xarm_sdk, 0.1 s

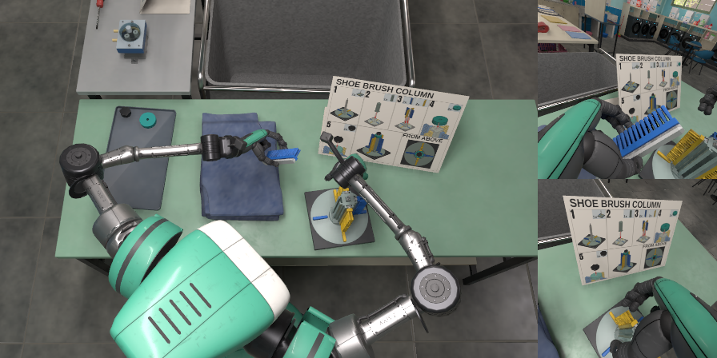R 502 -60 280, -13 32 -94, 89 -38 -26, 50, tips 15 14 124, 23 79 126, 6 79 125, -10 40 66, -22 39 59. L 480 115 242, 7 -77 -64, -100 -10 0, 38, tips 15 -21 124, 23 -73 125, 6 -74 125, -10 -43 56, -22 -41 51. Base. Camera -36 -137 1531, 32 17 -93, 50 -86 1
right.set_servo_cartesian([502.3, -59.6, 279.6, -164.8, -13.8, 62.9])
right.set_gripper_position(442)
right.move_thumb(15.3, 14.2, 124.4)
right.move_index(23.5, 78.9, 125.8)
right.move_middle(6.4, 79.4, 125.5)
right.move_ring(-9.9, 39.9, 65.8)
right.move_little(-21.6, 39.3, 59.5)
left.set_servo_cartesian([480.0, 115.2, 242.2, 179.6, -50.5, -84.1])
left.set_gripper_position(333)
left.move_thumb(15.3, -20.7, 124.3)
left.move_index(23.4, -73.1, 125.3)
left.move_middle(6.0, -73.5, 124.8)
left.move_ring(-10.0, -43.2, 55.9)
left.move_little(-21.6, -41.5, 51.3)
base.move(0.0, 0.0, 0.0)

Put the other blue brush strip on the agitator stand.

right.set_servo_cartesian([501.7, -35.5, 292.9, -156.9, -12.0, 47.1])
right.set_gripper_position(439)
right.move_thumb(14.9, 14.7, 124.4)
right.move_index(23.4, 78.7, 125.8)
right.move_middle(5.9, 78.7, 125.5)
right.move_ring(-10.0, 40.2, 65.9)
right.move_little(-21.4, 39.4, 59.2)
left.set_servo_cartesian([479.9, 115.3, 242.2, 179.6, -50.5, -84.1])
left.set_gripper_position(199)
left.move_thumb(18.0, -49.5, 115.4)
left.move_index(22.1, -58.9, 122.2)
left.move_middle(5.5, -59.6, 120.0)
left.move_ring(-10.4, -42.9, 55.7)
left.move_little(-20.9, -40.6, 52.1)
base.move(0.0, -0.1, 0.0)
